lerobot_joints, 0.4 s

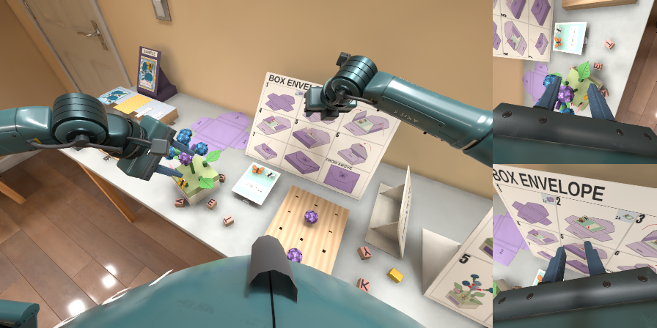R joints 77 34 -76 90 -131 71 53, 635 -147 230, 63 5 -78, 8 -100 0, 32. L joints 89 71 -95 131 -106 52 -58, 419 181 220, 41 -40 -82, -72 42 -56, 46. Torso joints 464. Base. Head 5 48. Camera 108 7 571, 67 6 -74, 9 -100 0
{"right_j1.pos": 76.8, "right_j2.pos": 34.2, "right_j3.pos": -76.2, "right_j4.pos": 89.5, "right_j5.pos": -131.0, "right_j6.pos": 70.5, "right_j7.pos": 52.6, "right_grip.pos": 29, "left_j1.pos": 89.1, "left_j2.pos": 70.9, "left_j3.pos": -95.3, "left_j4.pos": 131.2, "left_j5.pos": -105.6, "left_j6.pos": 52.3, "left_j7.pos": -57.9, "left_grip.pos": 41, "t1.pos": 464.1, "forward.pos": 0.0, "left.pos": 0.0, "turn_left.pos": 0.0, "pan.pos": 5.0, "tilt.pos": 47.5}

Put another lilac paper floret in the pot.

{"right_j1.pos": 76.7, "right_j2.pos": 34.2, "right_j3.pos": -76.3, "right_j4.pos": 89.5, "right_j5.pos": -131.1, "right_j6.pos": 70.4, "right_j7.pos": 52.7, "right_grip.pos": 29, "left_j1.pos": 82.6, "left_j2.pos": 58.5, "left_j3.pos": -97.7, "left_j4.pos": 133.6, "left_j5.pos": -113.8, "left_j6.pos": 51.3, "left_j7.pos": -29.6, "left_grip.pos": 41, "t1.pos": 465.4, "forward.pos": 0.0, "left.pos": 0.0, "turn_left.pos": 0.0, "pan.pos": 5.0, "tilt.pos": 47.6}
